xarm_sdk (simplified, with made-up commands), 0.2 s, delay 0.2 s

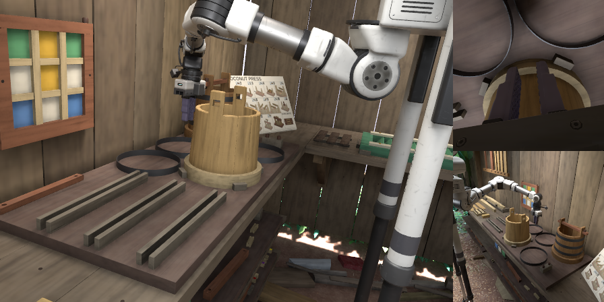R 756 -214 175, 1 4 -100, -21 -98 -4, 19. Base. Camera 277 889 430, 28 -92 -29, -94 -32 10
arm.set_servo_cartesian([756.2, -214.4, 174.7, -177.7, 0.0, -11.8])
arm.set_gripper_position(148)
base.move(0.0, 0.0, 0.0)

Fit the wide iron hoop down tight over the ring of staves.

arm.set_servo_cartesian([765.8, -223.2, 125.3, -177.0, -0.4, 17.6])
base.move(-0.1, 0.0, 0.0)
